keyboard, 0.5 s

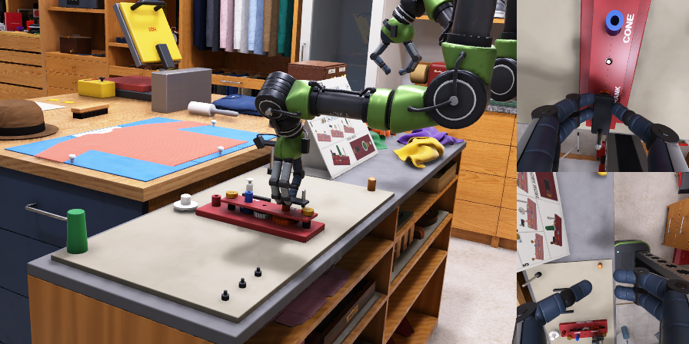R 384 157 1629, 4 100 -3, 88 -5 -47, 25, tips 0 -22 129, 12 21 131, -12 21 131. L 83 391 1218, 1 100 -4, 49 3 87, 21, tips 0 19 144, 12 -18 146, -12 -19 146. Base. Camera 480, 1 27 96, 100 -5 0

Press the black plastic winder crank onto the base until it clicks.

L> r5 x15 middle 0 1 -1
